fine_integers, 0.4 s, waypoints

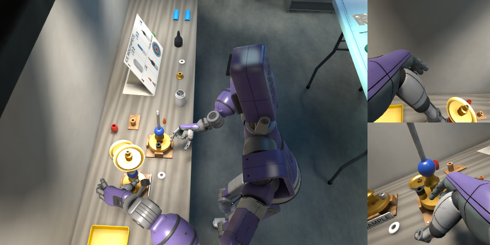R 337 -177 102, 42 66 -62, 84 -54 0, 47, tips 15 4 124, 15 90 125, 6 43 74, -10 40 66. L 518 230 475, 7 -76 -64, -100 -9 0, 96, tips 15 12 123, 21 -106 124, 4 -106 125, -13 -107 122. Base. Camera 291 733 1522, 2 -59 -81, -100 -5 2
33717,-17704,10155,-21922,-12041,-10618,4737,1498,399,12432,1472,8954,12548,649,4318,7374,-986,4015,6583,51765,23022,47482,17896,-16356,8294,9600,1505,1204,12307,2108,-10567,12423,399,-10621,12530,-1252,-10690,12154,0,0,0

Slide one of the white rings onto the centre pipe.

37671,-7631,4058,-26034,-9466,-9032,4720,1497,373,12432,1476,8966,12548,650,4318,7385,-989,4016,6554,51738,23058,47540,17889,-16357,8313,9600,1504,1204,12307,2108,-10567,12423,399,-10621,12530,-1252,-10690,12154,-8,-2,1
